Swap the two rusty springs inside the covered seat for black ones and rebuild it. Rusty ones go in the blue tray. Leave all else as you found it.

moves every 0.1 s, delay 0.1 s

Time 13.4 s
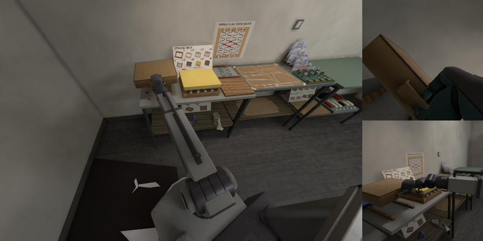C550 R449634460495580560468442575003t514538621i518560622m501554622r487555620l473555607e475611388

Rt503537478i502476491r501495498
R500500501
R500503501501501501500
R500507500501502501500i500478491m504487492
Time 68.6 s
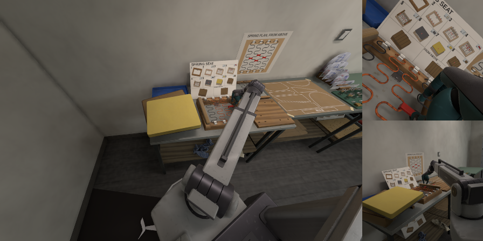C549 R594648423500600500487500599008t515529622i515567623m507537587r492531578l482532570e589602375

hold
hold
R499504500500501500500
R499508500
R498511501499501500500
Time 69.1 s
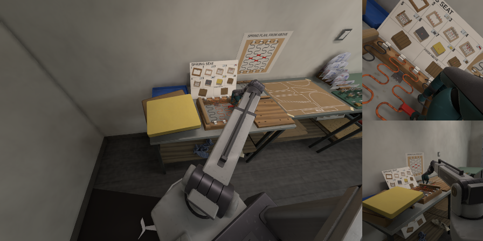C549 R594649423500600500487500599008t515529622i515567623m507537587r492531578l482532570e589602375

R498514501499501500500
R499515501
R500514500
R499510500
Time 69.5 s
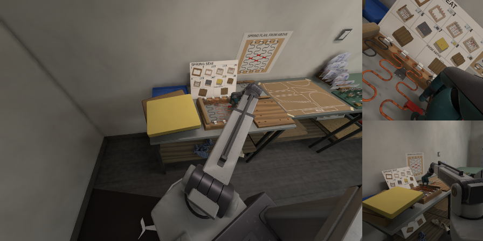C549 R594655424500600500488500599008t515529622i515567623m507537587r492531578l482532570e588608375

R499508500t500501500i501498500
R499504501t500504500i501494499
R499502501
Rt500504500
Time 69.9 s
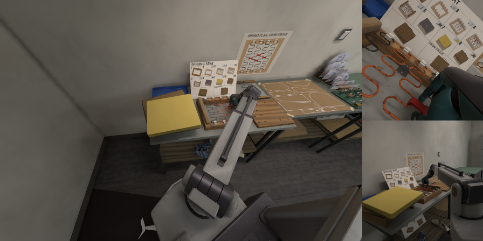C549 R594658423500600500488500599004t515531622i516563622m507537587r492531578l482532570e588610375

Rt500504500i500502500
Rt500504500i499507501
Rt500504500i499507501
Rt499504500i499506501
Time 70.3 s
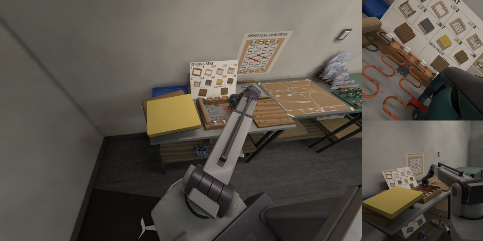C549 R594658424500600500488500599000t516535622i516564622m507537587r492531578l482532570e588610375

Rt500504500
Rt500504500
Rt500502499i500494500
Rt501507496i502488498m500498497r500499497l501499498
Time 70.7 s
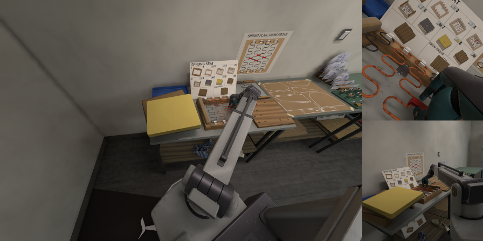C549 R594658423500600500488500599000t515538622i515570623m507537587r492531578l482532570e588610375

Rt502513494i503483497m500498496r500499496l501499496
Rt502515493i503484496m500498496r500499496l502499496
Ri502486496m500498496r500499496l502500496
R499497500t502517493i502485496m500498496r500499496l502500496
